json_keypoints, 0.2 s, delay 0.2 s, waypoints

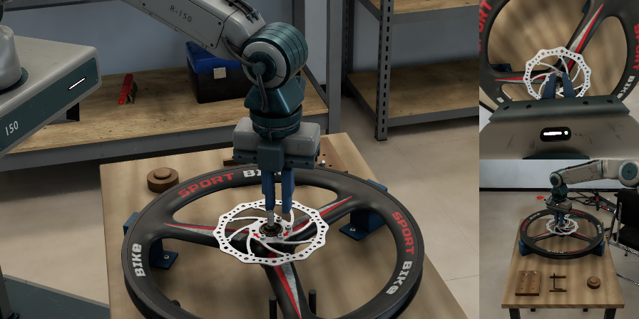R 722 -152 125, 0 1 -100, 99 16 0, 13. Camera 1099 -1018 745, -39 77 -50, 90 42 -5
{"arm": {"points": [721.5, -153.1, 245.2, 705.4, -154.9, 125.1, 737.7, -149.5, 125.2]}}

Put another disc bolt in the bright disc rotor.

{"arm": {"points": [714.1, -113.2, 265.2, 694.9, -118.3, 145.2, 732.3, -104.9, 145.2]}}
